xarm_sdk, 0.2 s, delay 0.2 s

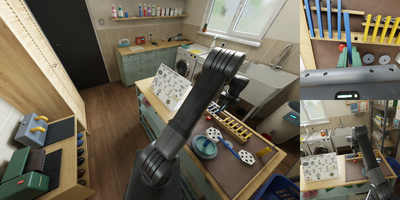R 498 -444 146, 0 0 -100, -70 -71 0, 9. Base. Camera -85 8 712, 73 10 -68, 13 -99 0
arm.set_servo_cartesian([498.2, -443.8, 146.5, 179.9, -0.3, -44.6])
arm.set_gripper_position(70)
base.move(0.0, 0.0, 0.0)

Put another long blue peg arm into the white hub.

arm.set_servo_cartesian([423.3, -377.1, 191.3, 180.1, 0.1, -9.5])
arm.set_gripper_position(0)
base.move(0.1, 0.0, 0.0)
